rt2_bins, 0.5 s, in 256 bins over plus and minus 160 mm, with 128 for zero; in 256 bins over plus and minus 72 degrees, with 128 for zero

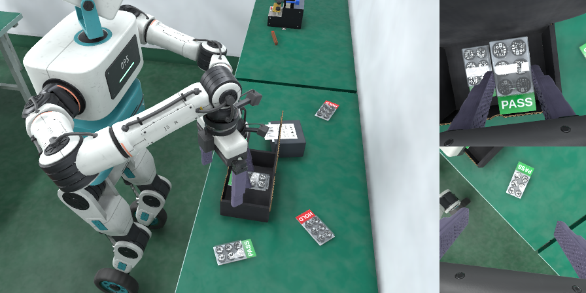R 499 -287 336, 0 0 -100, 69 -73 0, 128. L 534 -85 119, 26 2 -97, 6 -100 0, 55. Base. Camera 628 -815 1004, -17 67 -72, 97 24 0

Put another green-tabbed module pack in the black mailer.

0 128 128 128 128 128 128 0 127 128 70 128 128 128 166 128 128 128
